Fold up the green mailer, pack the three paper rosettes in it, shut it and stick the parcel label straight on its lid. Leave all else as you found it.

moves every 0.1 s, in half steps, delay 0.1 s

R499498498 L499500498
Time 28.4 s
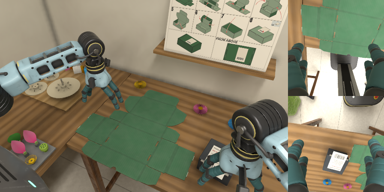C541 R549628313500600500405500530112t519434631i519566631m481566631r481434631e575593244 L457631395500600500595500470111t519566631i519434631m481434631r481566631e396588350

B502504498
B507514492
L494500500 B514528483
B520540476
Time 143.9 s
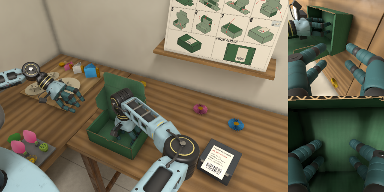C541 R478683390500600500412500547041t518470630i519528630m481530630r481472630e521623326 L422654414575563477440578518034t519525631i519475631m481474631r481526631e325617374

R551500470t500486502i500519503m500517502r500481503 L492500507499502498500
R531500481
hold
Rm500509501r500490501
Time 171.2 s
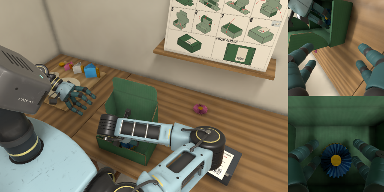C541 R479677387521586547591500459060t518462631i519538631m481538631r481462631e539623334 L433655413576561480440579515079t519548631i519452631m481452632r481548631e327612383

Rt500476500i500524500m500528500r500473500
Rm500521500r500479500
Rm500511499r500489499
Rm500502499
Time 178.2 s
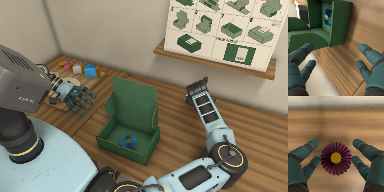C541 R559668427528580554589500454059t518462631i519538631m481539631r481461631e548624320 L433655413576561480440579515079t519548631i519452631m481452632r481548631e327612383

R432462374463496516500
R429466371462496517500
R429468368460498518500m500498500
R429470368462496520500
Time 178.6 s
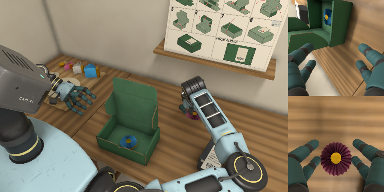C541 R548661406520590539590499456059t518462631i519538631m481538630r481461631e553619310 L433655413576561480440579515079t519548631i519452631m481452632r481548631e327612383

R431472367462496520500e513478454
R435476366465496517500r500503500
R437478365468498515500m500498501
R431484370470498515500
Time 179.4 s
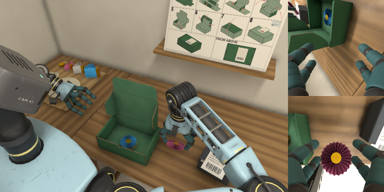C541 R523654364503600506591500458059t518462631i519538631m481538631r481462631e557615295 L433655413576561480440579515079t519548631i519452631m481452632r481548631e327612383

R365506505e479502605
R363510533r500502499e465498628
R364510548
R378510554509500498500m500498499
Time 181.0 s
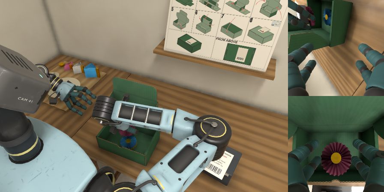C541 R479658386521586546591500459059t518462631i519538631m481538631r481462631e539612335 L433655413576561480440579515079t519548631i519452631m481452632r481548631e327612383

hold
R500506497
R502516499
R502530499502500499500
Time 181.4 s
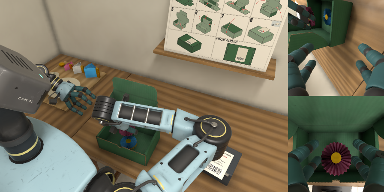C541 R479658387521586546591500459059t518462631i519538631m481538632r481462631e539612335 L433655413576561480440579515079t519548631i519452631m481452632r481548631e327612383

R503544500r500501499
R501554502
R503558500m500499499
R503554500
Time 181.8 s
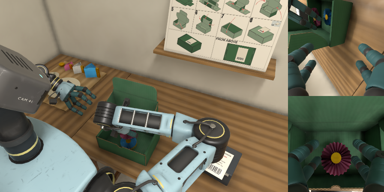C541 R479665387521586547591500459059t518462631i519538631m481538632r481462631e539615335 L433655413576561480440579515079t519548631i519452631m481452632r481548631e327612383

R502546499
R502532499
hold
R500506497r500500501
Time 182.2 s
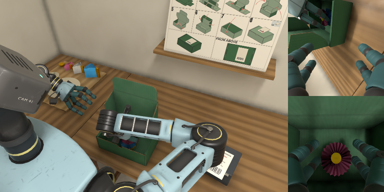C541 R480673387521586547591500459059t518462631i519538631m481538631r481462631e539619335 L433655413576561480440579515079t519548631i519452631m481452632r481548631e327612383

hold
hold
hold
Rt500497500i500503501m500501501r500498500
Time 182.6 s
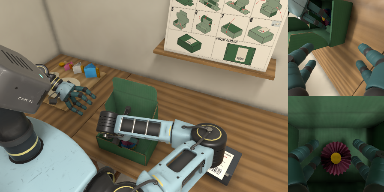C541 R480674387521586547591500459059t518462631i519538631m481538631r481461631e539620335 L433655413576561480440579515079t519548631i519452631m481452632r481548631e327612383

Rt500490500i500510501m500510501r500491500
Ri500510500m500511501
Rm500508500
hold
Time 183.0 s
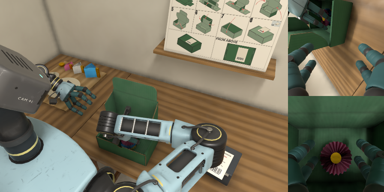C541 R480674387521586547591500459076t518453631i519546632m481546632r481455632e539620335 L433655413576561480440579515079t519548631i519452631m481452632r481548631e327612383

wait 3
R500498497
R500484497498500501500
R499464496494500502500
R501444492487500506500
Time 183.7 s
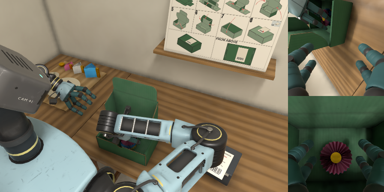C541 R480673387521586547591500459079t518452631i519548631m481548631r481453632e539620335 L433655413576561480440579515079t519548631i519452631m481452632r481548631e327612383

R501432483481500508500
R508436472474500512500
R512452461468500515500
R515468453465500517500
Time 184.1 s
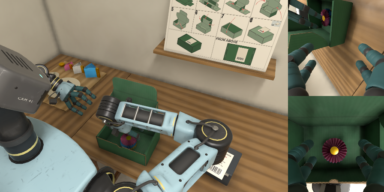C541 R480662384516592536591500459079t518452631i519548631m481548631r481453631e540615334 L433655413576561480440579515079t519548631i519452631m481452632r481548631e327612383

R517478449462500517500
R515480447462500517500
R515480447462500517500
R513482454466500516500
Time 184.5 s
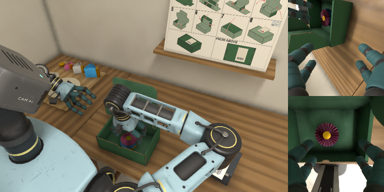C541 R482658376507598516591500459079t518452631i519548631m481548631r481453631e544614330 L433655413576561480440579515079t519548631i519452631m481452632r481548631e327612383

R512486461471500512500
R509492474481500508500
hold
R502498493496500501500
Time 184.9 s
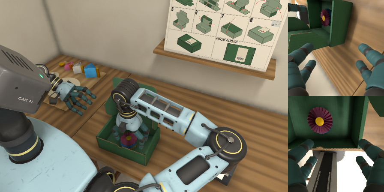C541 R484656370500600501591500459079t518452631i519548631m481548631r481453631e546615327 L433655413576561480440579515079t519548631i519452631m481452632r481548631e327612383

hold
hold
hold
hold
hold
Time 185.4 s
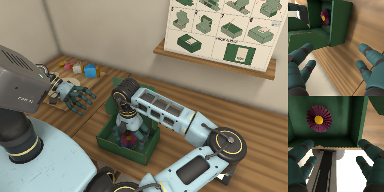C541 R484656369500600500591500459079t518452631i519548631m481548631r481453631e546615327 L433655413576561480440579515079t519548631i519452631m481452632r481548631e327612383

R502502499
hold
hold
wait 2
B495497504
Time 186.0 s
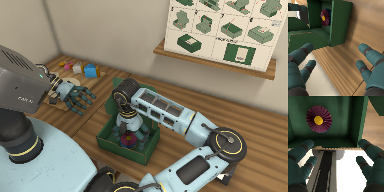C541 R484657369500600500591500459079t518452631i519548631m481548631r481453631e546615327 L433655413576561480440579515079t519548631i519452631m481452632r481548631e327612383

B483490511
B470481520
L500492487503500500500 B460474527
L501494489 B458472529
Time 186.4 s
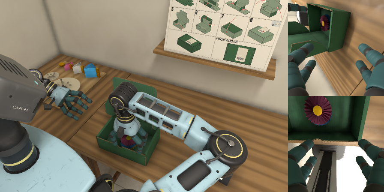C541 R481657362500600499593500463079t518452631i519548631m481548631r481453631e545615322 L429655403577561483440579512079t519548631i519452631m481452632r481548631e325612372

R502500496 B462475526
B472482519
B486492509
hold
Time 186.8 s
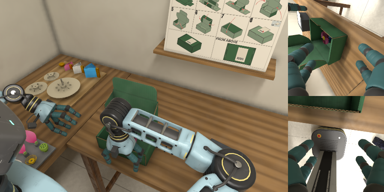C541 R479656346500600500595500470079t518452631i519548631m481548631r481453631e544615312 L424654384578562489439579509079t519548631i519452631m481452632r481548631e321612345

hold
hold
hold
hold
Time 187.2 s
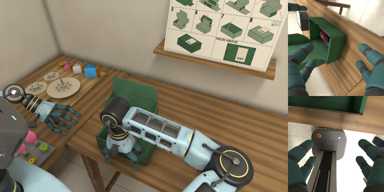C541 R478657348500600499595500469079t518452631i519548631m481548631r481453631e544615312 L423655386578562488439579508079t519548631i519452631m481452632r481548631e321612344

hold
hold
R494504505507502496500 L512496514500504500500t500497500i500504500m500502500r500497500
R487508509516502494500 L524494532500506500500t500489500i500512500m500511500r500489500
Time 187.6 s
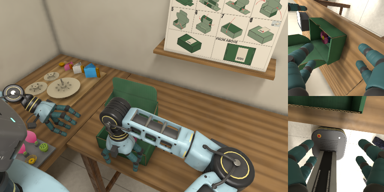C541 R478657348500600500595500469079t518452631i519548631m481548631r481453631e544615312 L423655385578562489439579509079t519548631i519452631m481452632r481548631e321612344

R475516516528504489500 L542488556500512497500t500489500r500489500
R465522524536506487500 L555486577500516497500t500489500i500512500m500511500r500489500
R461526528542506485500 L563484589499518496500t500488500i500512500m500511500r500488500
R459528529545506485500 L567484593499518496500t500488500i500512500m500511500r500488500
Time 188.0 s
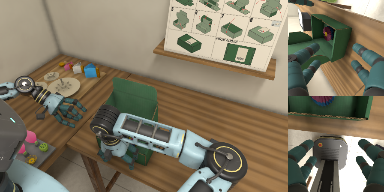C541 R474660351507599515594499467079t518452631i519548631m481548631r481453631e542614315 L430653395577561482441579513055t519536631i519464631m481462632r481537631e327614354

R458528531547506484500 L569482593500518497500t500495500i500505500m500511500r500490500
R458528531547506484500 L569482593502518496500t500496500i500505500m500506500r500494500
R458528531547508484500 L569484593502518496500t500497499i500504499m500503499r500497499
R461532528545508485500 L571484589499516496500t500492499i500511498m500508498r500491498
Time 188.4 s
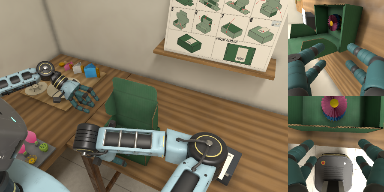C541 R467664358518590540593498463079t518452631i519548631m481548631r481453631e534614322 L441650411576559473444581519038t519527631i519473631m481473632r481527631e342617371

R468546527544506486500 L579482577496512495500t500499500i500501500m500502500r500499500
R481562524538502486500e441492532 L590480560492508497500
R493568519531500490500e453480525 L598478532489504496500
R502560514522500492500e460474521 L605476505487500498500
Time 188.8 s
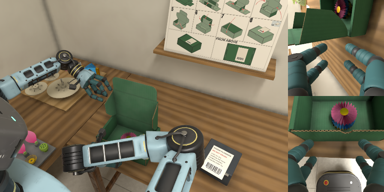C541 R462672363527576559591499459079t518452631i519548631m481548631r481453631e523615329 L454648424575556464448583520032t519525631i519476631m481476631r481524631e364618382

R505540506 L605476478490498498500m500499500
L601478461494498500500
L586480456
L567484461e528488502
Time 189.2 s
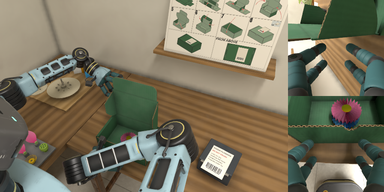C541 R463679365529571564591500459079t518452631i519548631m481548631r481453631e518612331 L472644421575553461449584515034t519525631i519475631m481475631r481525631e379617385

L540488476
hold
hold
hold
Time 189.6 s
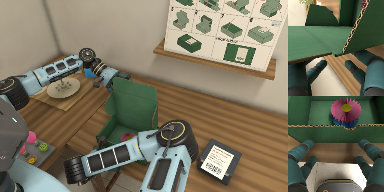C541 R463679365529571564591500459079t518452631i519548631m481548631r481453631e518613331 L479642417576553462449584515034t519525631i519475631m481474631r481525631e382616385

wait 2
R504502505506500498500 L497498487
R506506510512500495500 L492500475
R505506509518500493500e478496508 L486502462
R502506506521500490500e471490512 L482506455502502499500
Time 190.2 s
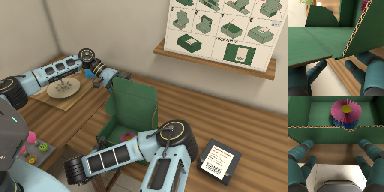C541 R463679366529569566591500459079t518452631i519548631m481548631r481453631e518613332 L478642416576553462448584515034t519525631i519475631m481474631r481525631e380616385

R501502502521500490500e464484513 L480514452504502499500
R501502502518500493500 L480524452506500498500
R502500499512500495500 L484534456508498503500
R502500499 L487540461509496508500t500502500
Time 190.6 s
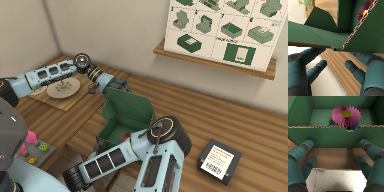C541 R464680367532560573591500460080t518452631i519548631m481548631r481453631e512611333 L475644409576553463449584517033t518524631i519475631m481474631r481525631e371616384

L493544467512492511500
L495544475515488511500
L497542484512486511500t500505501
R499500496498502501500t501500500e496492501 L499536493509486511500
